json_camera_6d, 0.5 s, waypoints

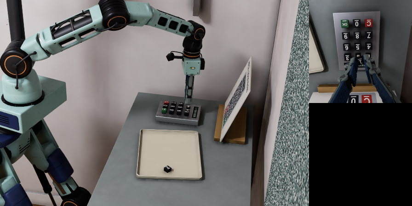R 134 -23 2038, -3 87 50, -6 -50 86, 18. Base. Camera 1067, 3 -87 -49
{"arm": {"position": [0.134, -0.023, 2.038], "rotation": [-0.998, 0.000, -0.070, -0.061, -0.501, 0.863], "gripper": 0.018}, "base": [0.000, 0.000, 0.000]}

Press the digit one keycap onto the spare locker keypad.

{"arm": {"position": [0.138, -0.021, 2.069], "rotation": [-0.985, -0.108, 0.133, 0.169, -0.491, 0.855], "gripper": 0.000}, "base": [0.000, 0.000, 0.000]}
